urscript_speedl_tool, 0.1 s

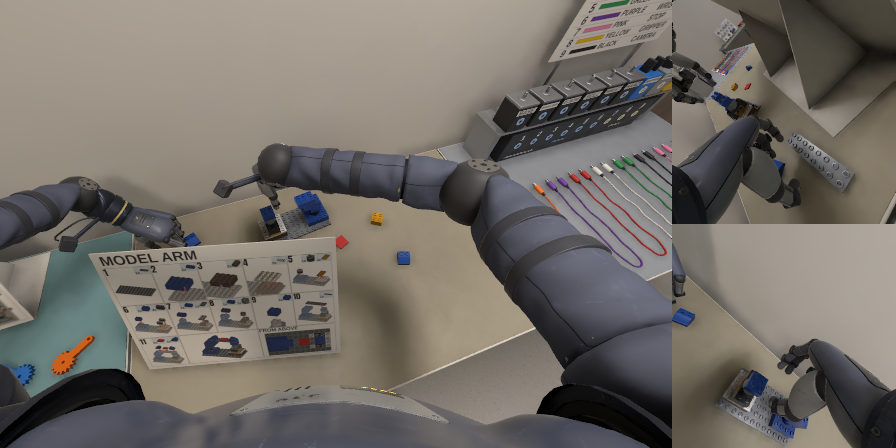R -159 542 429, 0 100 1, -47 -1 88, 42, tips 15 18 124, 24 75 126, 7 75 125, -10 40 66, -21 39 60. L -421 642 333, 0 100 0, -99 0 11, 41, tips 15 -8 118, 16 -86 122, 6 -43 74, -10 -40 66, -21 -40 59. Base. Head 2 57. Camera 691, 0 84 54, 100 0 0

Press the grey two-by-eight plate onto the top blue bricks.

speedl(in_tool([-0.206, -0.044, 0.000, -0.01, -0.02, -0.70]), a=5) # right
rq_move(142) # right
set_thumb([0.000, 0.000, 0.000]) # right
set_index([0.000, 0.000, 0.000]) # right
set_middle([0.000, 0.000, 0.000]) # right
set_ring([0.000, 0.000, 0.000]) # right
set_little([0.000, 0.000, 0.000]) # right
speedl(in_tool([0.006, -0.016, 0.039, 0.01, -0.01, 0.69]), a=5) # left
rq_move(182) # left
set_thumb([0.005, -0.033, 0.001]) # left
set_index([0.005, 0.041, -0.028]) # left
set_middle([0.000, 0.000, 0.000]) # left
set_ring([0.000, 0.000, 0.000]) # left
set_little([0.000, 0.000, 0.000]) # left
set_base([0.000, 0.000, 0.00])
set_head([0.00, 0.00])
